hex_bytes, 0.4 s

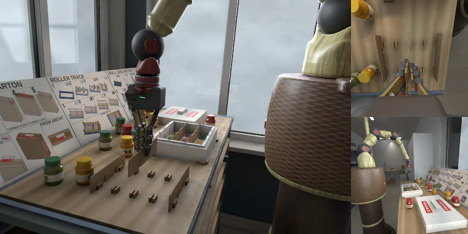R -71 271 661, -1 100 0, 96 0 -29, 2. Base. Camera 395, 1 26 97, 100 -6 0

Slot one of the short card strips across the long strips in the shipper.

B2385369F7F280959CFFF800800800
